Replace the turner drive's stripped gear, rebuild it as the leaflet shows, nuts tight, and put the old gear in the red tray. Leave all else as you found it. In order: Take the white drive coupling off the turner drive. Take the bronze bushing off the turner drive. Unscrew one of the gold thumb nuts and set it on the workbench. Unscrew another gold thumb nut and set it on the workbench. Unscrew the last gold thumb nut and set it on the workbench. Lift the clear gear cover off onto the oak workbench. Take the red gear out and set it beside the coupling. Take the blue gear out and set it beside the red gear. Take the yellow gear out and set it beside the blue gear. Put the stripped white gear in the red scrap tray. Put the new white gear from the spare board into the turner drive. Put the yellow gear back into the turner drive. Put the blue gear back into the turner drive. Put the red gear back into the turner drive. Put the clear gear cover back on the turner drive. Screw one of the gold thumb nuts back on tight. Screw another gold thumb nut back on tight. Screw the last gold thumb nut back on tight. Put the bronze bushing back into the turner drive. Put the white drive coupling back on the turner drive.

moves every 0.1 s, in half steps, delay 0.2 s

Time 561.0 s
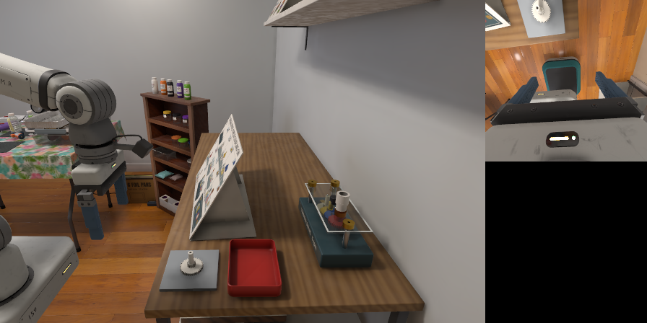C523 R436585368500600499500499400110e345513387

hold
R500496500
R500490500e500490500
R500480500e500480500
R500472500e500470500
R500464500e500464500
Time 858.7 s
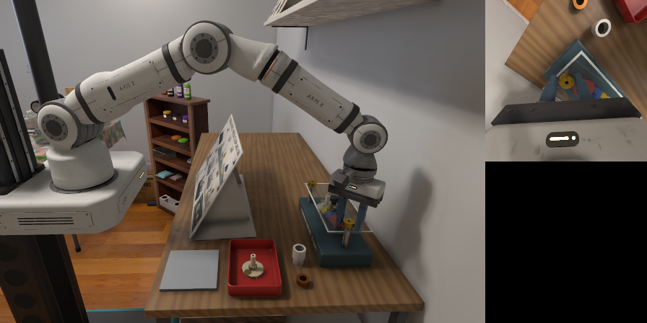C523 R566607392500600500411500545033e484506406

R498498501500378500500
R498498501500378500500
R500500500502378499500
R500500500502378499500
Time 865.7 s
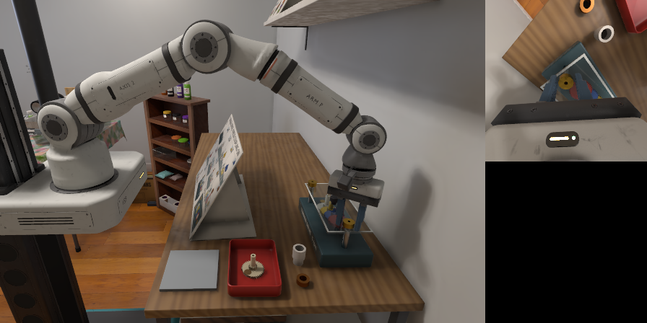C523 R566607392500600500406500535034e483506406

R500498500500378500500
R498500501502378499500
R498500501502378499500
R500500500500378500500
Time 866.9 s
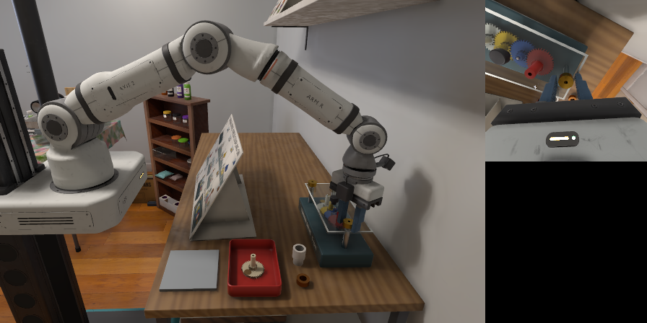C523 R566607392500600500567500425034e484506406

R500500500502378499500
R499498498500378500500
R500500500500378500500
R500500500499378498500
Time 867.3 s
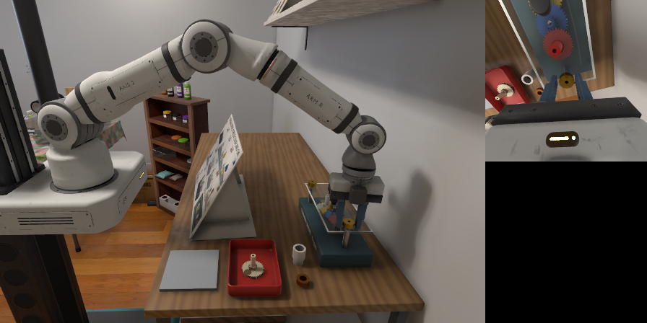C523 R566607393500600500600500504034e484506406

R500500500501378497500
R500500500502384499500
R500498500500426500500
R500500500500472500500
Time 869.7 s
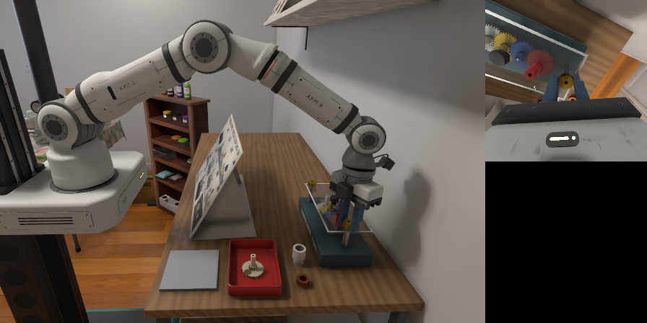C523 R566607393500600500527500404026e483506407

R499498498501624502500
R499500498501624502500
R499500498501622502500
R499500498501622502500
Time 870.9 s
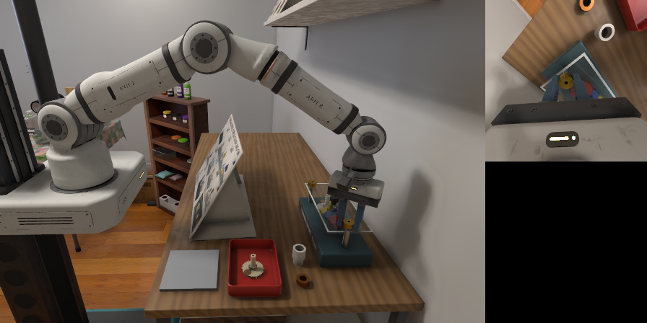C523 R566607393501600500423500564026e484506406

R499500498500574500500
hold
hold
R499500498500500500500
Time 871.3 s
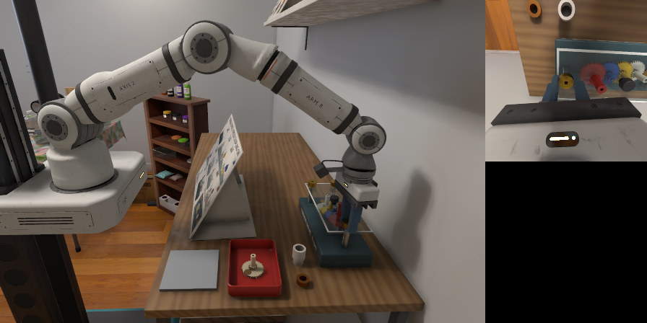C523 R566607393500600500488500599026e484506406

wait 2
R499500498500498500510
R499500498500488500507
R499500498500450500500
R499500498500406500500
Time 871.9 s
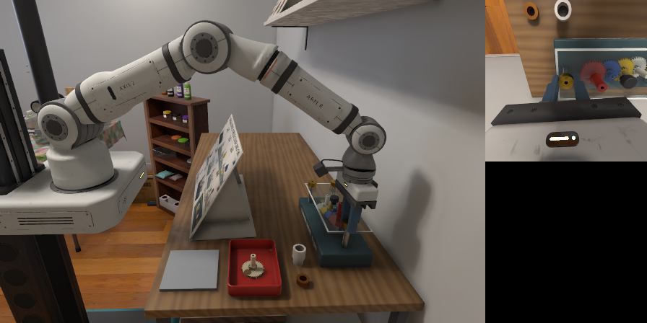C523 R566607393501600500490500600026e484506406

R498498501500384500500
R499498503500378500500
R500498500502378499500
R500500500502378499500
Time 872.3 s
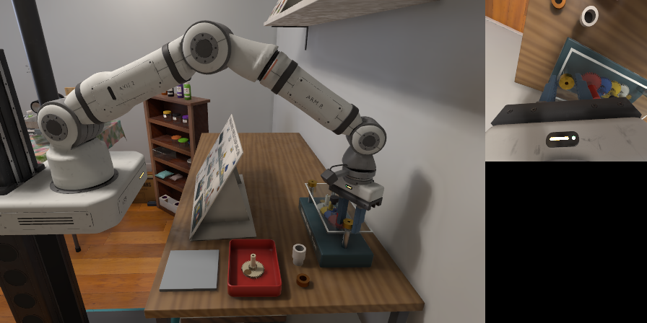C523 R566607392500600500439500579033e484506406

R500500500500378500500
R500500500500378500500
R500500500500378500500
R500500500502378499500
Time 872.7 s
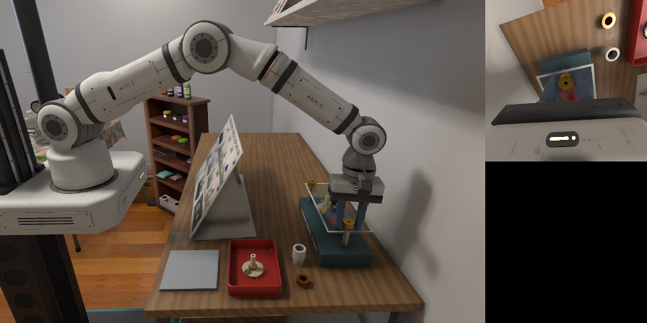C523 R566607393500600500400500492033e484506406

R498498501502378499500
R498498501500378500500
R499500498499378498500
R500500500500378500500
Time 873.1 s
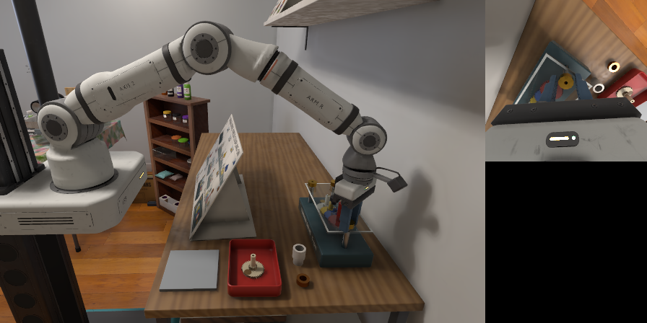C523 R566607393500600501435500424033e484506406

R500500500500378500500
R500500500502376499500
R500500500502376499500
R499498498500378500500
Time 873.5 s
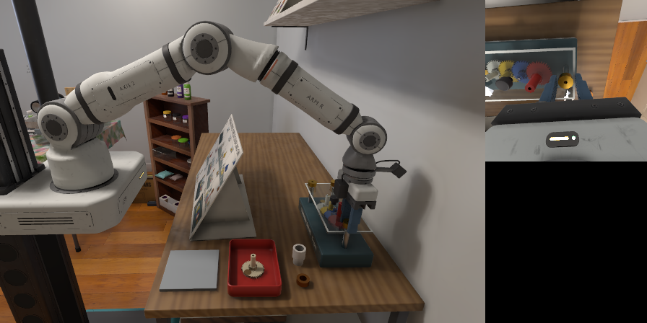C523 R566607393500600500517500401033e484506406

R498498501499378498500
R498500501501378497500
R500500500502378499500
R502500499500378500500
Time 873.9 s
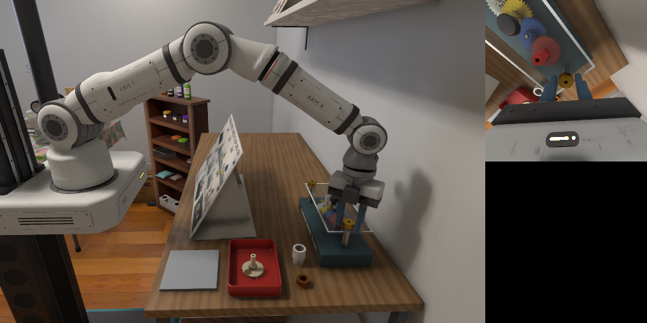C523 R566607393500600500592500461033e483506406

R500500500499378498500
R498498501499378498500
R498498501502378499500
R500498500502386499500
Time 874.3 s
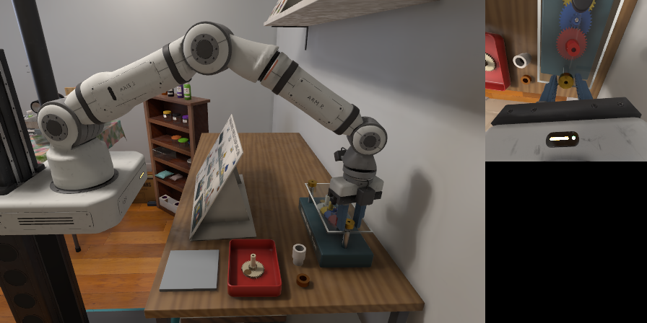C523 R566608393500600500593500537033e484506406

R500500500500428500500
R499498498500472500500
R500500500
R500500500500500500500
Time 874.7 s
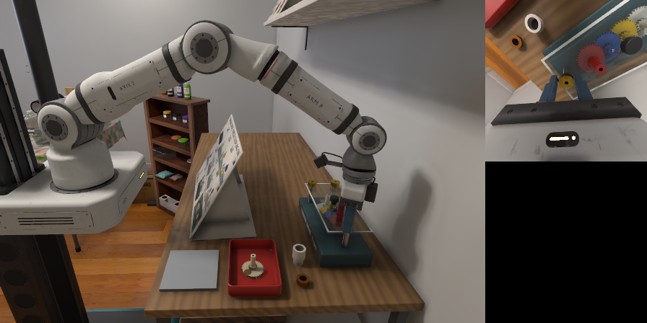C523 R566607393500600500542500591033e484506406

R500500500500500500467
hold
R499500498500502500500
R499500498500504500500
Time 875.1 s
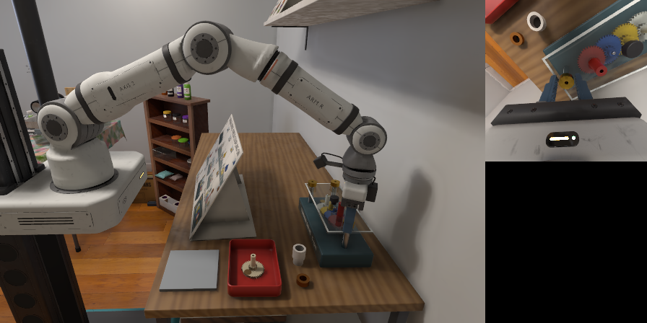C523 R566607393500600500541500591028e484506406

R499500498500514500500
R499500498500550500500
R499500498498590501500
R499500498498614501500
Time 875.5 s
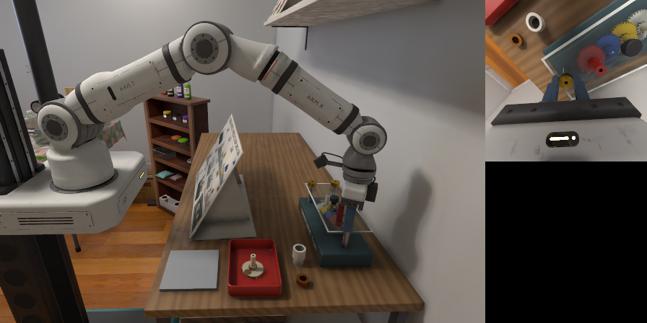C523 R566607393500600500548500588026e484506406

R499500498498620501500
R499500498499622503500
R499500498499622503500
R499500498499622503500
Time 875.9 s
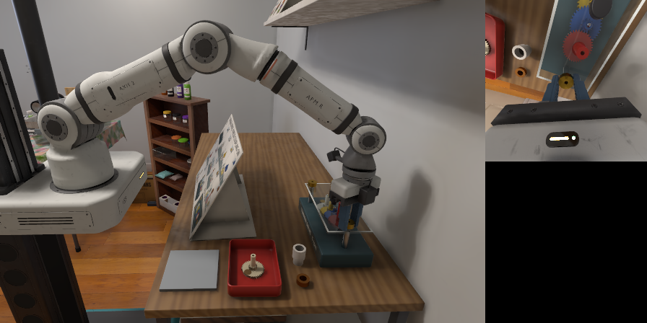C523 R566607393501600500593499536026e483506406

R499500498499622503500
R499500498499622503500
R499500498499622503500
R499500498501622502500
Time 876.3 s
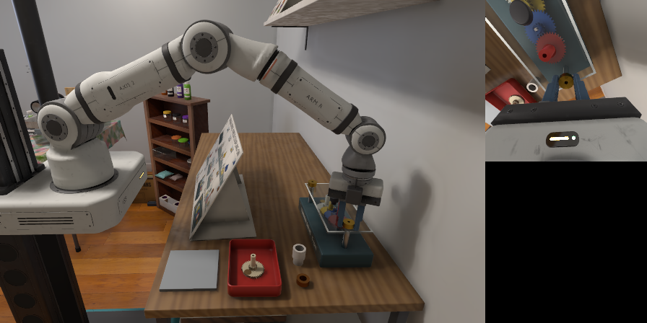C523 R566607393501600500581499441026e483506406

R497500499501622502500
R497500499501622502500
R497500499501622502500
R497500499501622502500
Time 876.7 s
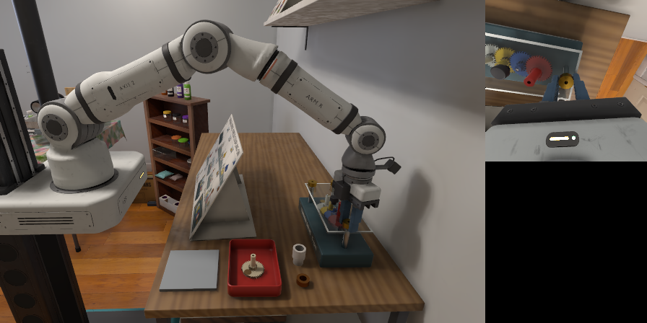C523 R566607393501600500517499401026e483506407

R497500499501624502500
R497500499501624502500
R497500499501622502500
R497500499501622502500
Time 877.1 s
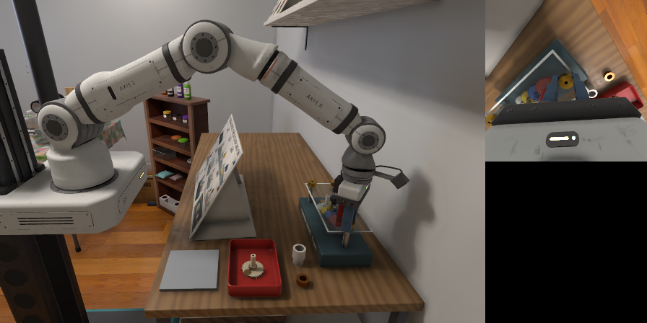C523 R566607393501600499426500433026e483506407

R497500499501622502500
R499500498501622502500
R499500498501622502500
R499500498501622502500
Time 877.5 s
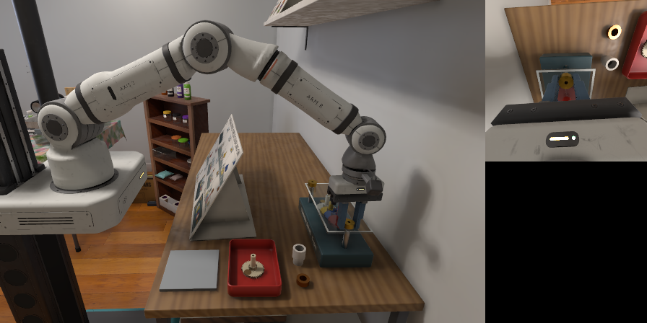C523 R566607393500600499401501514026e484506407

R499500498501622502500
R499500498501624502500
R499500498501616502500
R499500498501574502500
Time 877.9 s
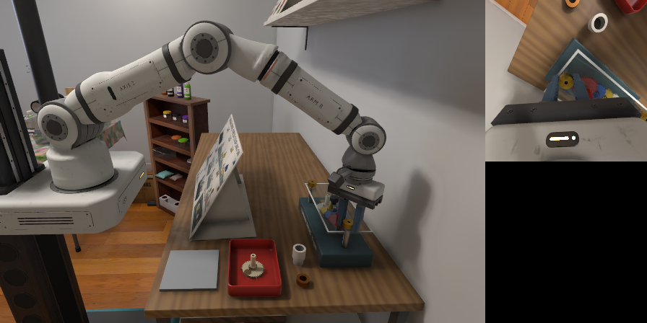C523 R566608393500600500439501579026e484506407

hold
hold
hold
R499500498500498500510
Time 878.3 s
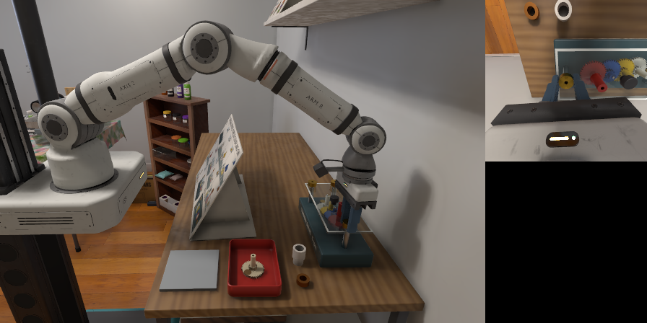C523 R566608393500600500490500600026e484506407

R499500498500490500507
R499500498501456502500
R500500500500418500500
R499500503502396499500
R498498501502392499500
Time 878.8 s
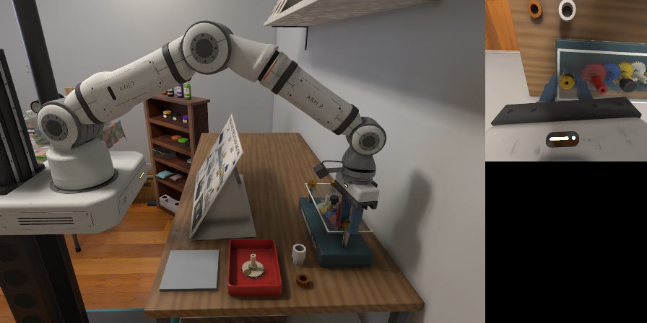C523 R566608392500600500478500597033e484507406

R499498498500392500500
R500500500500392500500
R501500502500392500500
R500500500502392499500
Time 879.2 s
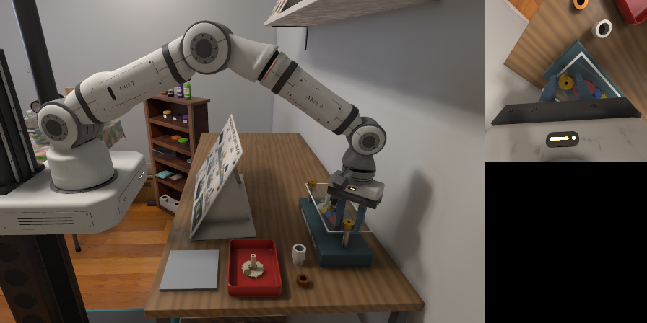C523 R566608392500600500416500555033e484506406

R500498500502392499500
R498498501500392500500
R500500500500392500500
R500500500500392500500
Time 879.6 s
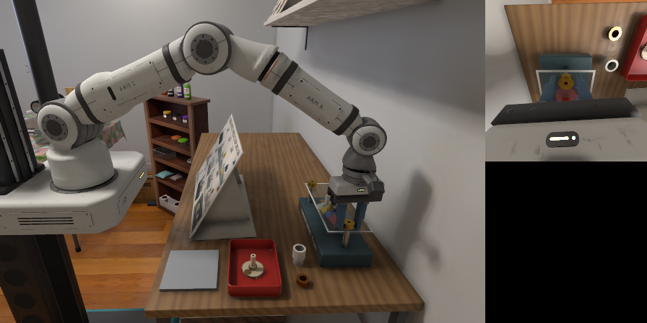C523 R566608393500600500404500470033e484506406

R499500498502392499500
R498498501502392499500
R498500501500392500500
R500500500499398498500
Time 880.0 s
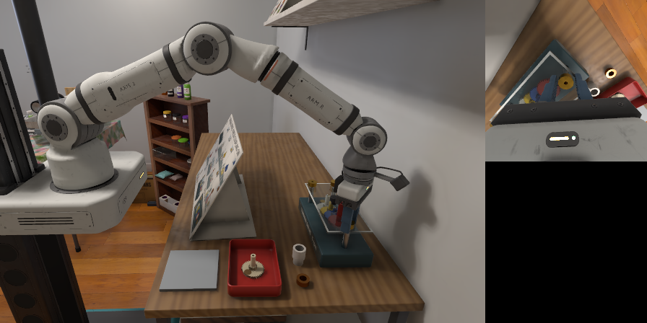C523 R566608393500600500445500417033e484507406

R500500500500434500500
hold
R500500500500496500500
R500500500
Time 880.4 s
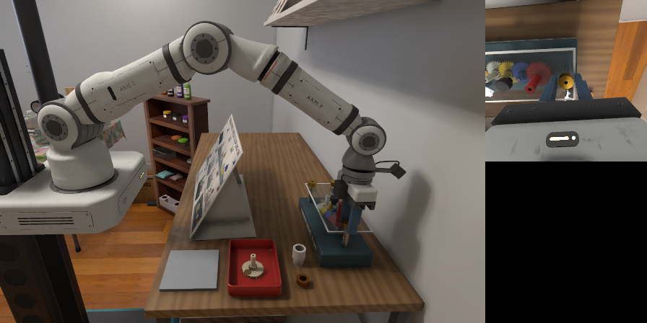C523 R566608393500600500510500400033e484507406

hold
R499498498500502500467
hold
hold
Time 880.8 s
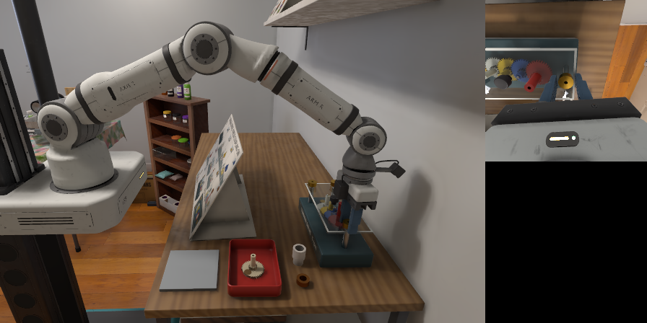C523 R566608393500600500510500401033e484507406

R500500500500504500500
R499500498500512500500
R499500498500544500500
R499500498500580500500
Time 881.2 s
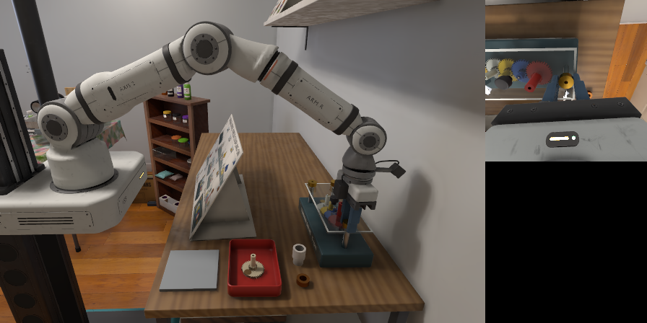C523 R566608393500600500508500400027e484507406

R499500498500602500500
R499500498498608501500
R499500498498610501500
R499500498498610501500
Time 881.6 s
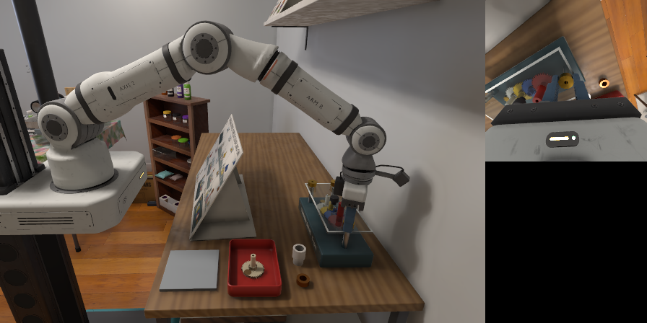C523 R566608393500600500444500417026e484506406

R499500498499610503500
R499500498499610503500
R499500498499610503500
R499500498498608501500
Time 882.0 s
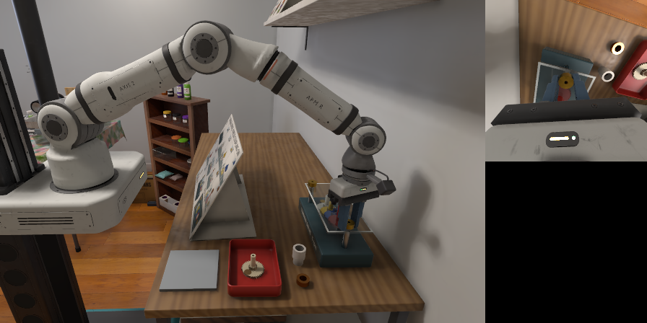C523 R566608393500600500402501482026e484506406

R498500497499608503500
R498498497499610503500
R498498497499610503500
R498498497499602503500
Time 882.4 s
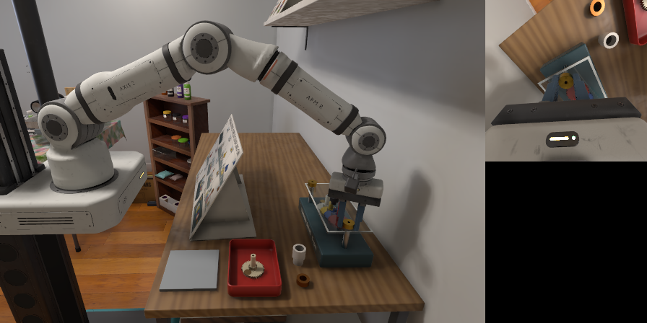C523 R566608393501600500418500557026e484506406

R496498498501566502500
hold
hold
hold
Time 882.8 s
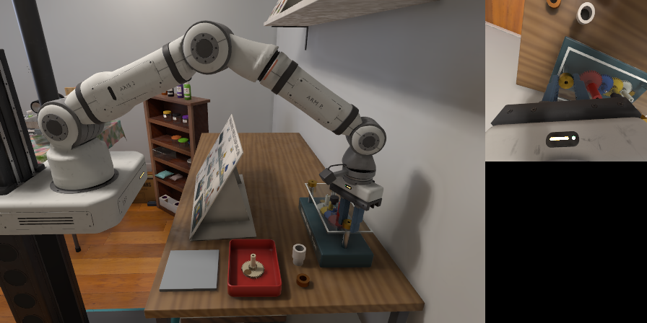C523 R566608393501600500455500589026e484506406

R497498499501540502500
R497498499501572502500
R497498499501556502500
R497498499501522502500
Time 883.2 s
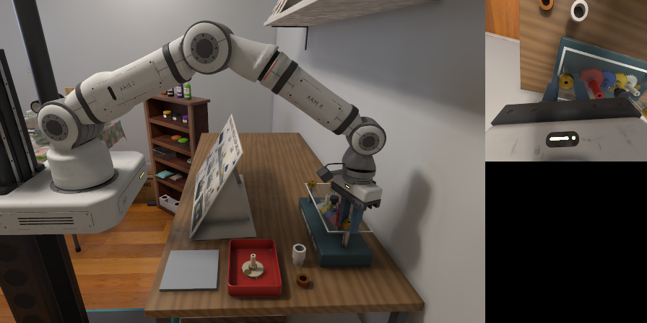C523 R566608393501600500478500598026e484506407

hold
hold
R497498499500502500516
hold
hold
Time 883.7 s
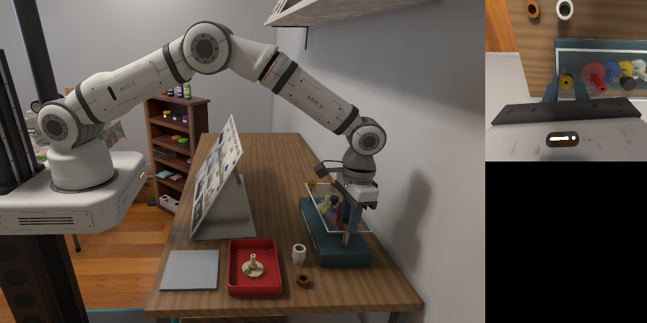C523 R566608393501600500487500599026e484506406

hold
R500500500
hold
hold
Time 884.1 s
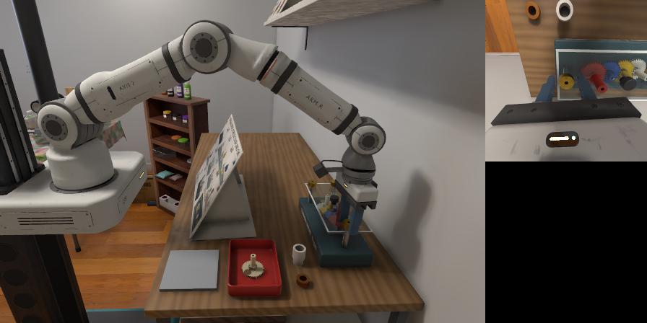C523 R566608393500600500488500599042e483506406

hold
R500478500
R499456498500496500500
R493438495500478500500
R482438489500452500500
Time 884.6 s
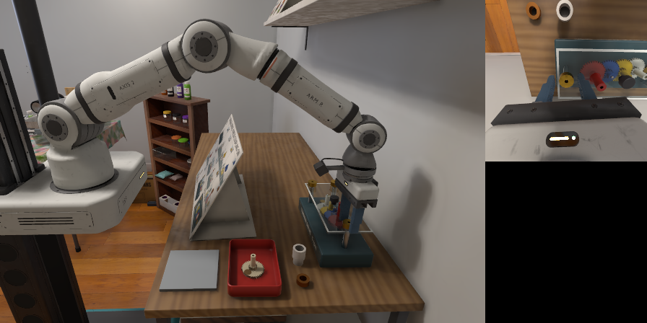C523 R566605393500600500488500599042e483506406

R471446482500418500500
R463460475500394500500
R460474475500382500500
R460486475500380500500
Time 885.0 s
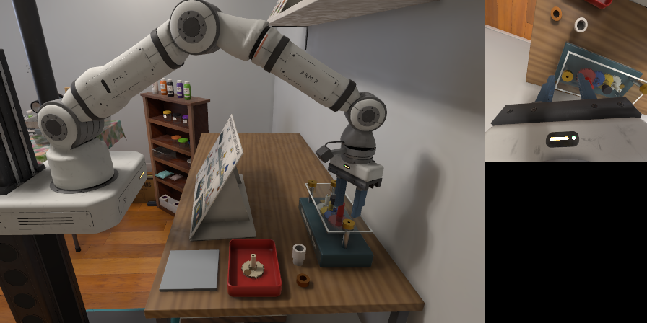C523 R561592389501600500438500579042e477495405

R460492475500380500500
R459496473500380500500
R460500475500380500500
R462508474500380500500
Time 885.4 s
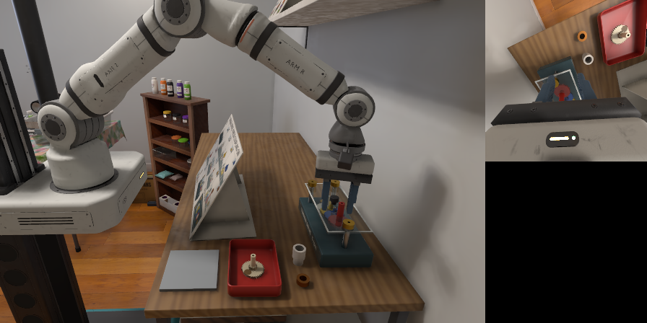C523 R553590384501600500401501514042e473489404

R462518474500380500500
R459532473500380500500
R460554475500382500500
R463576475500388500500
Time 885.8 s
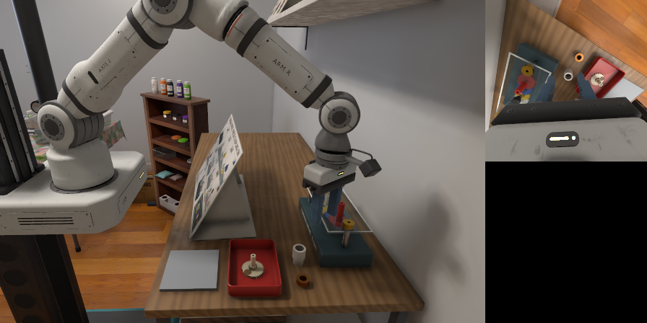C523 R544594378501600500433501426042e468485400

R472596479500410500500
R480606486500436500500
R487600494498462501500
R494586497498480501500
